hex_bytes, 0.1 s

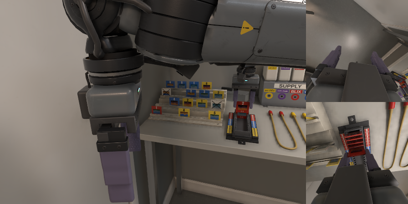R 353 314 781, 0 100 1, 93 0 -38, 50. L -48 176 239, 0 100 0, 2 0 100, 94. Base. Camera 397, -2 34 94, 100 6 0

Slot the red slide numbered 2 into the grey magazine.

8008008008008008007EF800800800800800800000800800800
